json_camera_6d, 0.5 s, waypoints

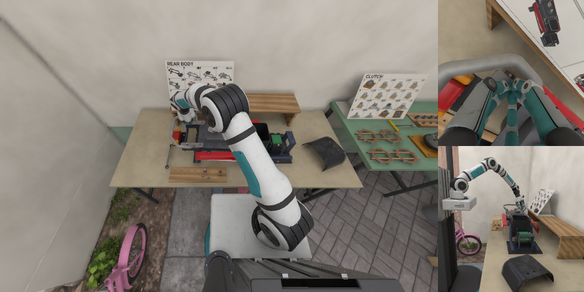R -189 -170 949, 1 19 98, 98 20 -5, 4, tips 0 -11 145, 8 -5 147, 6 6 146, -4 9 145, -12 -3 146. Base. Head 0 57. Camera 906, 0 -54 -84
{"arm": {"position": [-0.189, -0.170, 0.949], "rotation": [0.209, -0.961, 0.183, 0.978, 0.204, -0.046], "gripper": 0.004, "thumb": [0.000, -0.011, 0.145], "index": [0.008, -0.005, 0.147], "middle": [0.006, 0.006, 0.146], "ring": [-0.004, 0.009, 0.145], "little": [-0.012, -0.003, 0.146]}, "base": [0.000, 0.000, 0.000], "head": [0.001, 0.996]}

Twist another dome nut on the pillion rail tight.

{"arm": {"position": [-0.190, -0.169, 0.950], "rotation": [0.392, -0.904, 0.173, 0.920, 0.384, -0.077], "gripper": 0.000, "thumb": [0.000, -0.010, 0.144], "index": [0.001, 0.000, 0.142], "middle": [0.002, 0.002, 0.143], "ring": [-0.005, 0.002, 0.142], "little": [-0.005, -0.002, 0.142]}, "base": [0.000, 0.000, 0.000], "head": [0.001, 0.996]}
